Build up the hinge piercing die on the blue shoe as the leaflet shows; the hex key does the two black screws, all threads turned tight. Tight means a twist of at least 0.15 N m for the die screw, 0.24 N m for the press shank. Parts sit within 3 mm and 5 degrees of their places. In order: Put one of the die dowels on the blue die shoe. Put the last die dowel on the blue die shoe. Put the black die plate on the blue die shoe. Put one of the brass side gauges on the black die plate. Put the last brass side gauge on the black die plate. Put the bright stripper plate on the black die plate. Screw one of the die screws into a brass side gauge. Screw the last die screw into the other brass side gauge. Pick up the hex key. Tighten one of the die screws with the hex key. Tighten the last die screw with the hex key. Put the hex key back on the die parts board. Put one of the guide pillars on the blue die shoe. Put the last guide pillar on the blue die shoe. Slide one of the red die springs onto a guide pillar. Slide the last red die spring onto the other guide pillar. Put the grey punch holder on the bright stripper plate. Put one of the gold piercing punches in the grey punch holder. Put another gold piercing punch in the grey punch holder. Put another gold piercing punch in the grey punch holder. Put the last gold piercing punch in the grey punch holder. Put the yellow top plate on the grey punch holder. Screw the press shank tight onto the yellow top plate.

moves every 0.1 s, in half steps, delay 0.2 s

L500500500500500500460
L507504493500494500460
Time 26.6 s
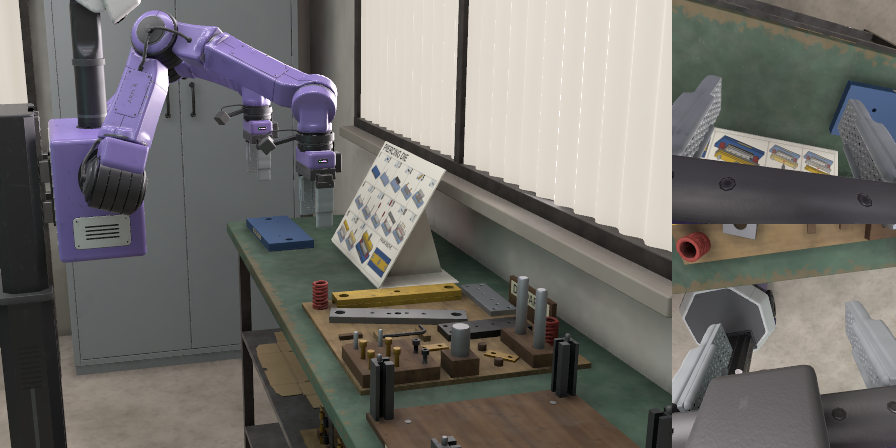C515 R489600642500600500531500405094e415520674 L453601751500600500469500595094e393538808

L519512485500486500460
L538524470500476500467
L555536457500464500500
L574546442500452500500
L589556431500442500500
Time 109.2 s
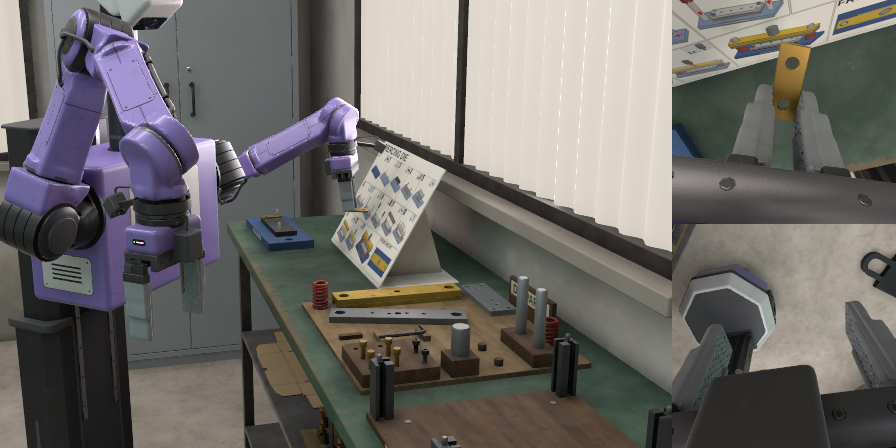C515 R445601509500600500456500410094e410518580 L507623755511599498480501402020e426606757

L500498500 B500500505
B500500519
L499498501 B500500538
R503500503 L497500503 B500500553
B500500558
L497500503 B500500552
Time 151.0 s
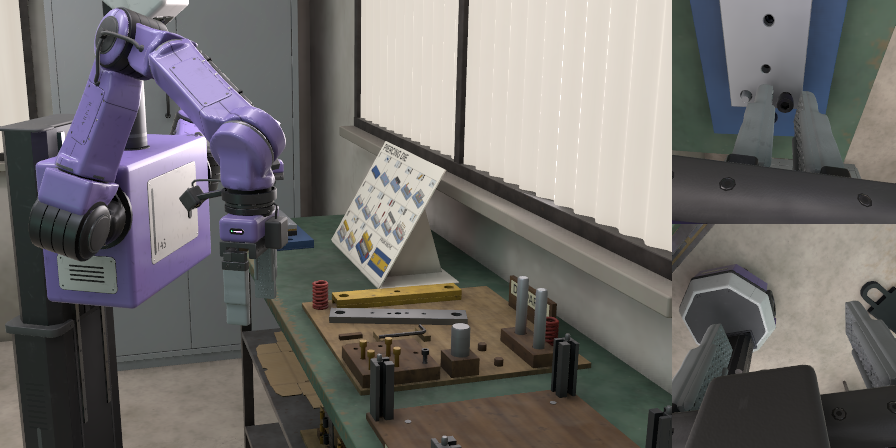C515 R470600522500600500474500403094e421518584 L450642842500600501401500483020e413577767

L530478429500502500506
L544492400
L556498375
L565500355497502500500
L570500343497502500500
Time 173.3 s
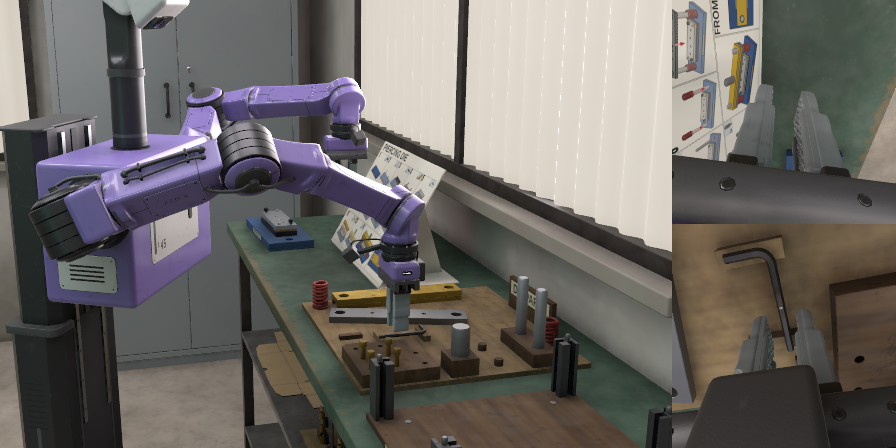C515 R526648628500600500524500403021e463561581 L504610743500600500401500485020e424565766

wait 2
L500500500
hold
R500504500
R499508499
R499512499500498500500
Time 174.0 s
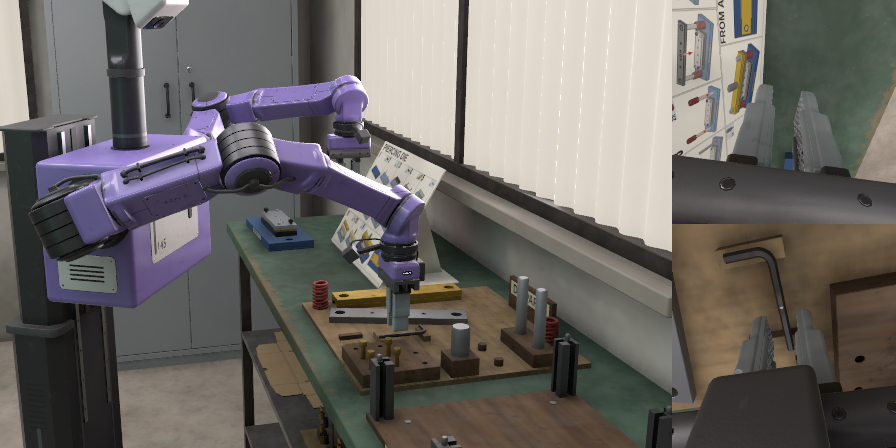C515 R526648628500600500524500403021e464561581 L506609741500600500401500483020e427567767

R499514499
R497514500
R499516501
R499516501
R500516500
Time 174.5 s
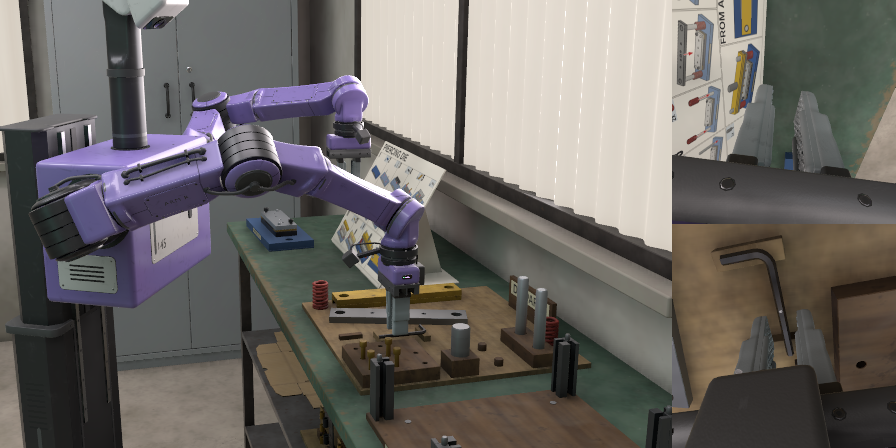C515 R526650628500600500525500403021e464562581 L506609741500600500401500483020e427567767

R500514500
R500514500
hold
hold
R499502499
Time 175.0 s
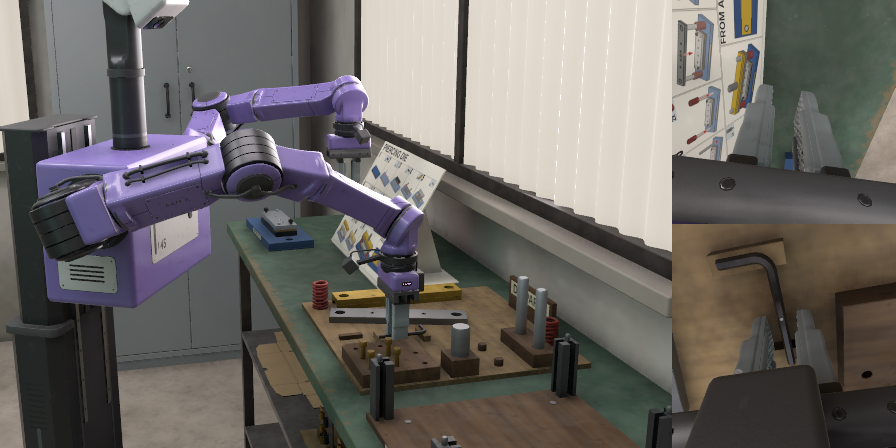C515 R526653628500600500525500403021e464564582 L506609741500600500401500483020e427567767

R499502499500500500479
hold
R500500500
hold
hold
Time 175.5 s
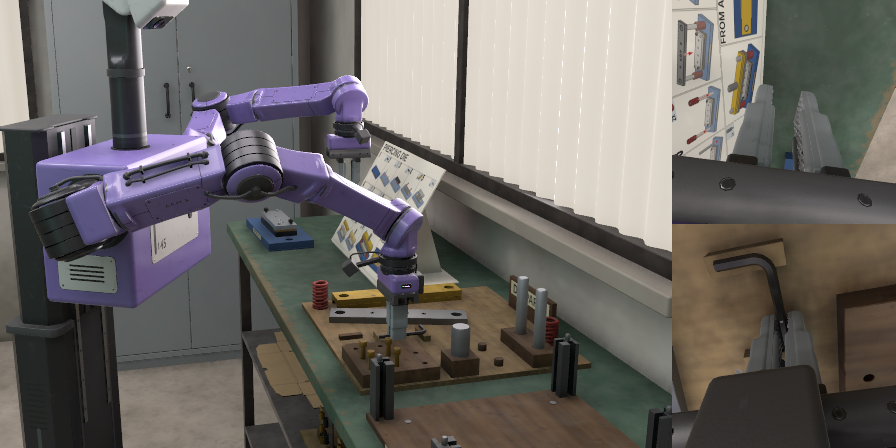C515 R526654628500600500525500403006e464564582 L506609741500600500401500483020e427567767

hold
L497502479497510500504e506514503
R500498500 L493502457494520500500e513524505
R500492500 L489504426490534501500e524540508
R499482499 L483506402489544502500e535548508
R495462494 L479508377486554502500e552558506
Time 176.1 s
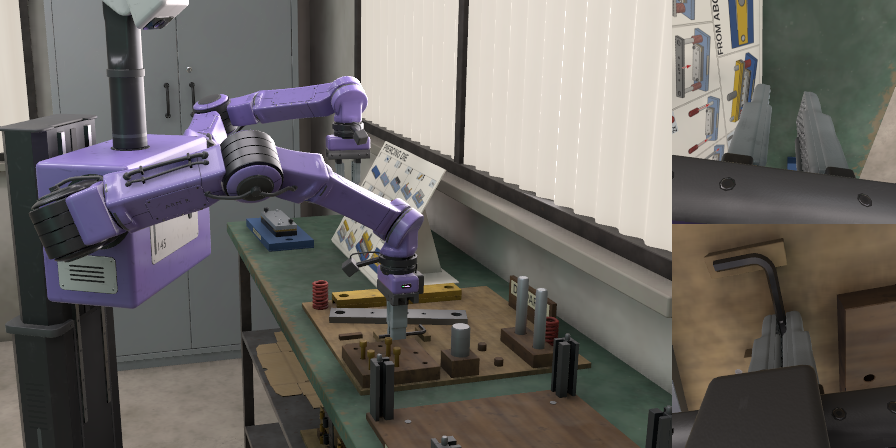C515 R526654628500600500525500403006e464564582 L505610737500600498401500489024e427568767

R488448492501498499500 L476508359483562499500
R481446488506494497500 L474508345480568499500
R474458486513488496500 L472508340479572498500
R465474480524474494500e481466411 L472510338479572495500
R456482478537460487500e475476376 L472510338478572493500
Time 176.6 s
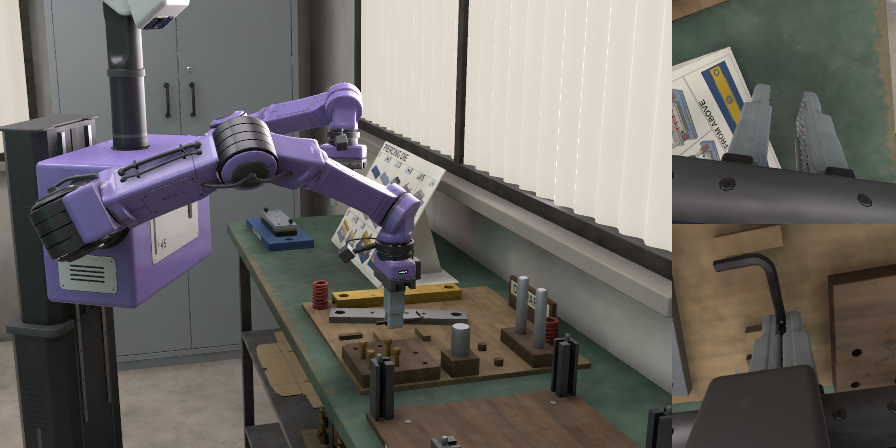C515 R524646627501600501527501404006e463558580 L501611711497599488404501528024e437578768

R442486472545450481500e464488343 L472510338476572492500
R429484467551446475500 L471508336476572489500
R419482463551446469500 L471508336475570488500
R415482461551446464500 L471508336474570486500e610534434
R415482461550448460500 L472508338474568483500e611542419
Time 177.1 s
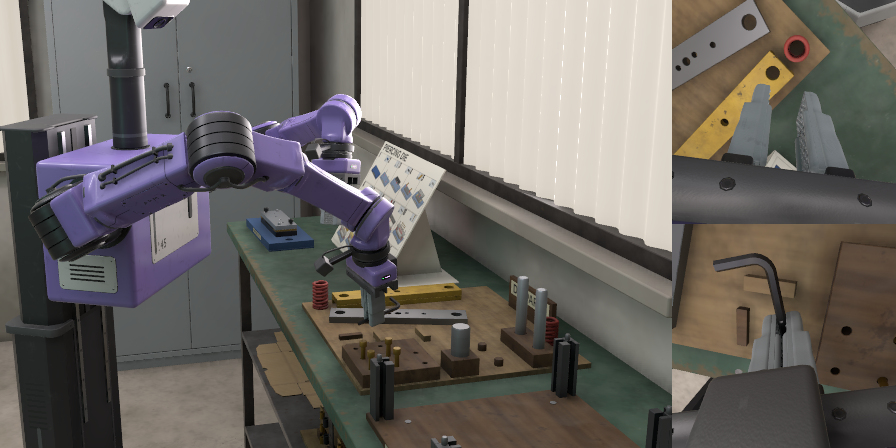C515 R513642621508595529554520418006e457553555 L496613679493597476430512571024e457583762

R415480461548448455500 L472508338474568483500
R418480459549452452500 L472508338474568481500
R418480459546456449500 L474508339473568479500
R424482459542462451500 L474508342473564476500
R432484462536468453500 L475508352474560478500
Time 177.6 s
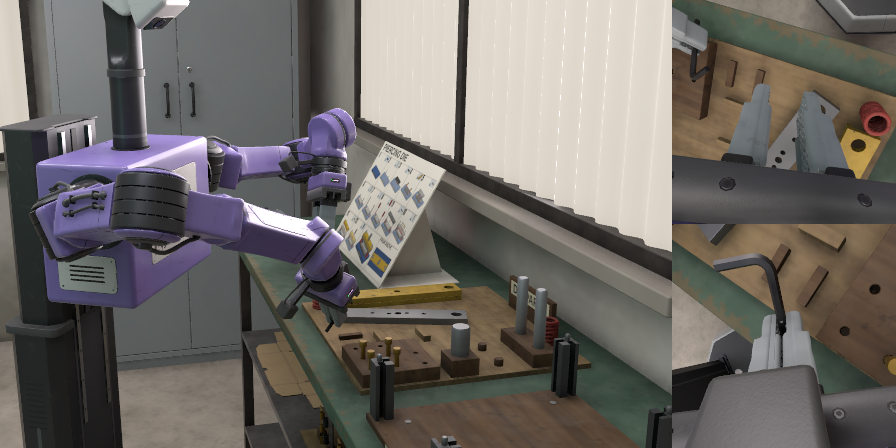C515 R497638614517576563585521452006e438565522 L490615646490593465473532591024e479591746

R445486469528476463500 L477506369475552479500e551526402
R459490476521482470500 L483506390478544482500
R471494486515488478500 L488504416482532487500
R481496491511492485500 L492504442488522490500
L496502466492514494500
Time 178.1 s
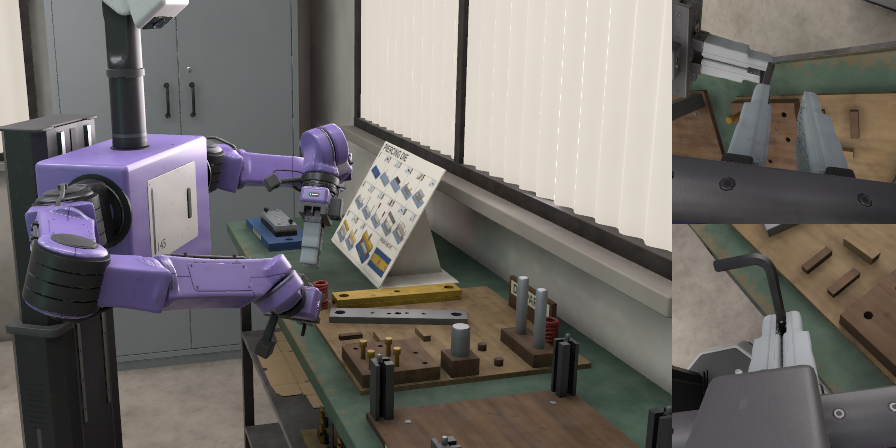C515 R485635607522554581596504472006e414583507 L485616619487588455514547587024e492595725

hold
hold
hold
hold
L499512493
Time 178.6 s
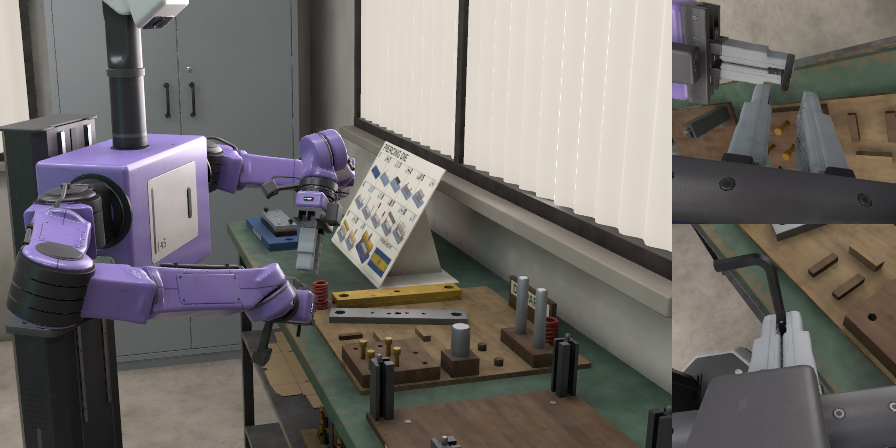C515 R483635606522550584597500474006e410586506 L485617613486587452523550584024e495596719

L496526484
L494538479499498499500
L494542476
L494538479
L495530483
hold
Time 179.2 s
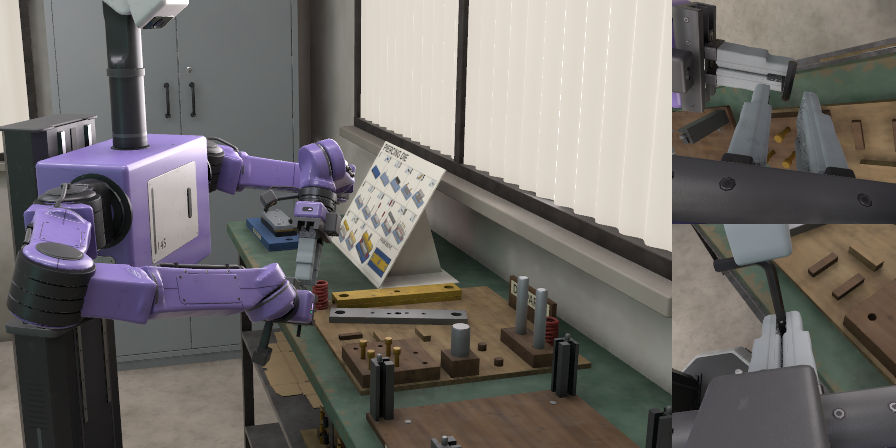C515 R483635606522550584597500474006e410586506 L484622611487587452522550584024e495599717

L499510496
hold
hold
hold
L500498500501500499476
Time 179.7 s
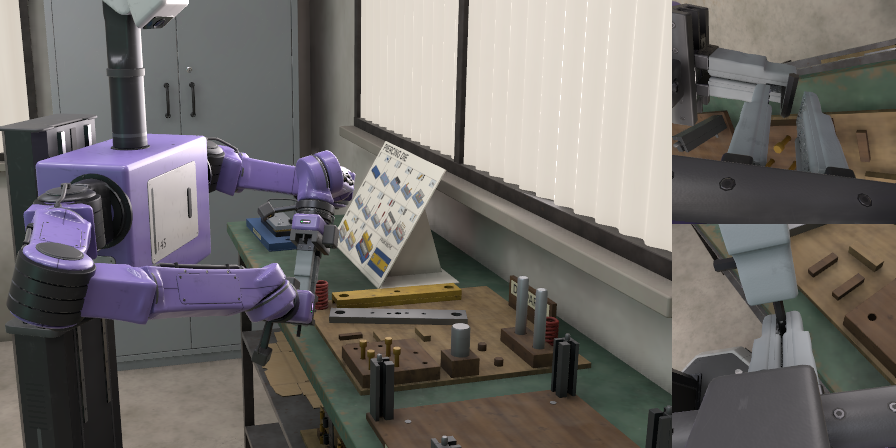C515 R483635606522550584597500474006e410586506 L483626608487586451522550584024e495600716

hold
hold
L500500500500500500500
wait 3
R500500500500500500516
hold
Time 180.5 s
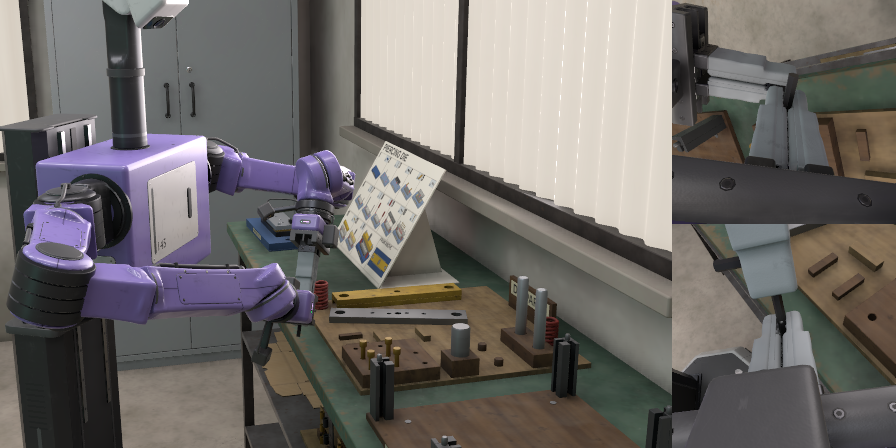C515 R483635606522550584597500474006e410586506 L484626608488587452522550584006e495600716

hold
hold
R497498497
R494488481
R490480466
R491480467
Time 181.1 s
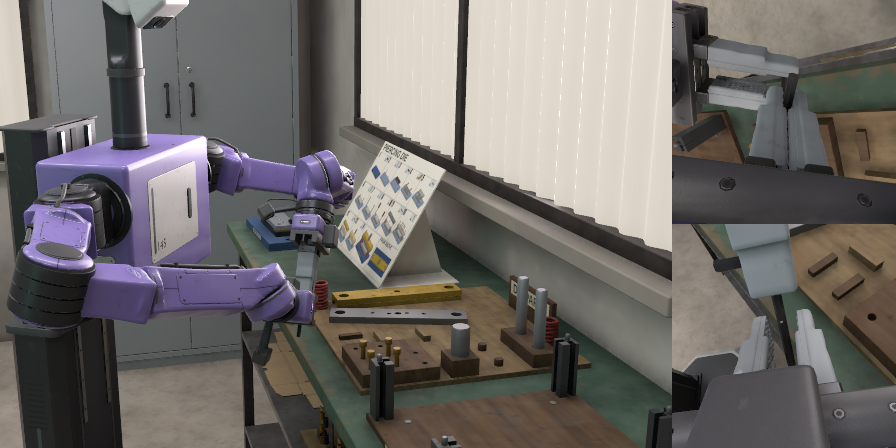C515 R483635606522550584597500474022e410586506 L484626608488587452522550584005e495600716

hold
hold
hold
hold
hold
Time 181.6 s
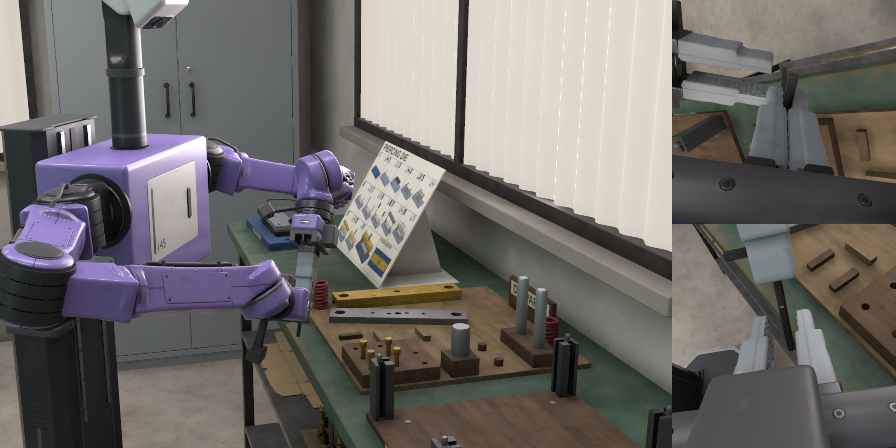C515 R481632601522550584597500474022e405586505 L483626608488587452522550584005e495600716

hold
R490486463
R480474428 L500500503500498500500
R473476400 L504498516503490506500
R469488395 L507496537505476512500e489506532
R475502411 L516494567509458522500e478508559
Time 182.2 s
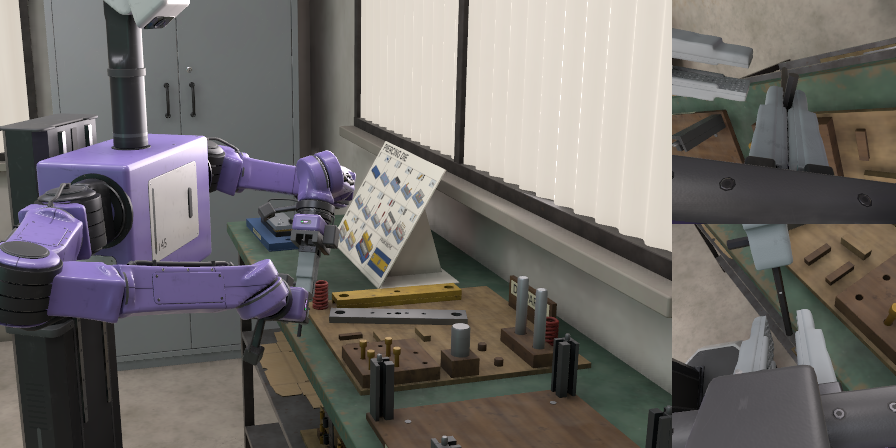C515 R480630595523550584597500474022e400585505 L484626609488587452522550584005e495600716

R483506434 L523492599513440532500
R492506461 L532490631517420542500
L536488657519402550500
L540486676523390555500
R499500499 L541486686525384556500
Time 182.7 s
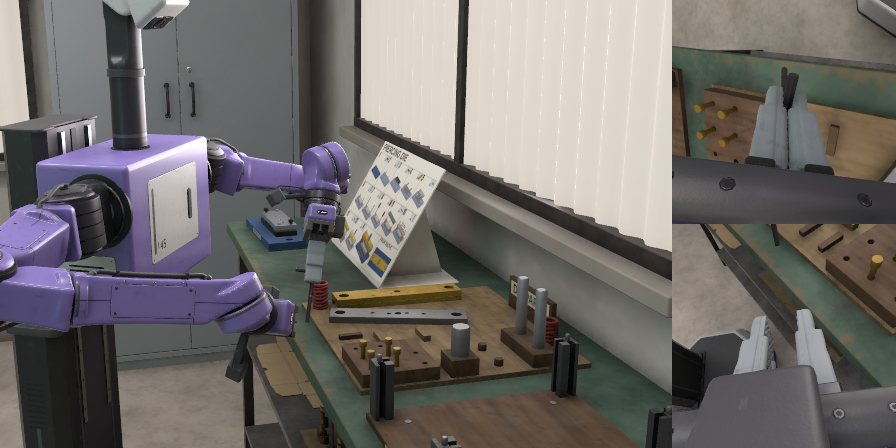C515 R476630580523550584597500474022e387586505 L488624625489588453481544588005e490601728

L542486690525380556500e372430632
L542486690523378555500
L542484690523376555500
L539484690522376553500
L536486687522376550500
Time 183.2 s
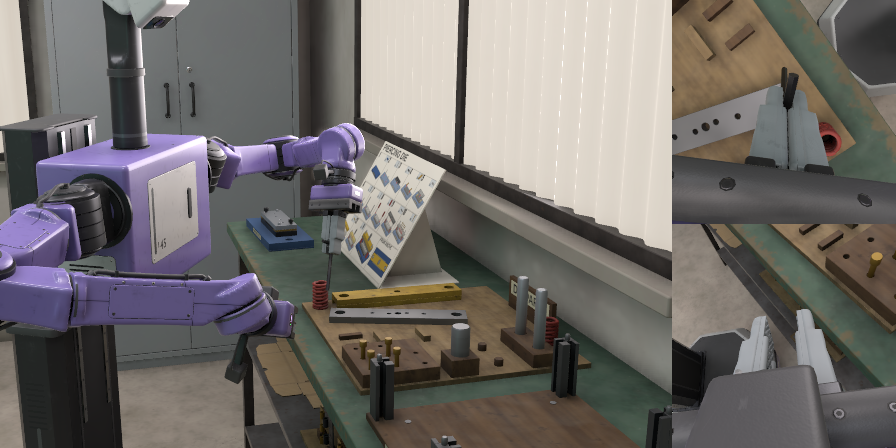C515 R476630579522550584597500474022e386586505 L496621662491591459411511545005e467591756

L532488682524376549500
L525488678522374548500
L519490673521374546500
L512492669521372543500
L506494666521372543500e432468503
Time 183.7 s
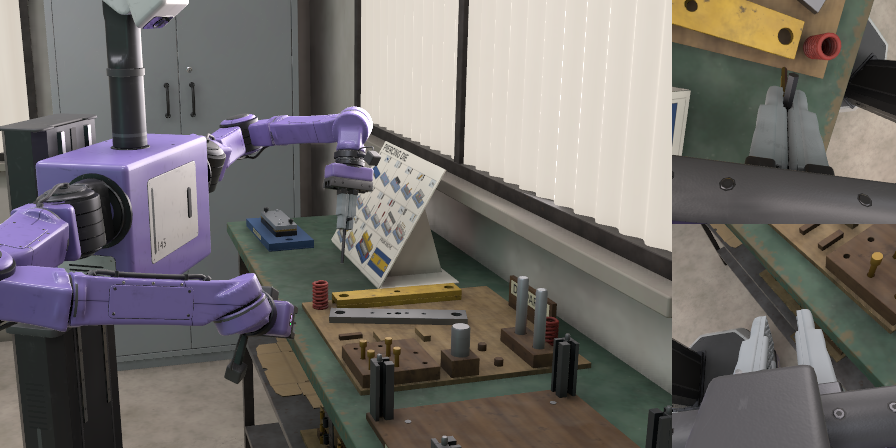C515 R476630579522550584597500474022e386586505 L503619699492593465411477461005e442580767

L502496661520372542500
L498496657520372539500
L493498651520372536500
L487500648520372536500e461478496
L486500638517378533500e468478494
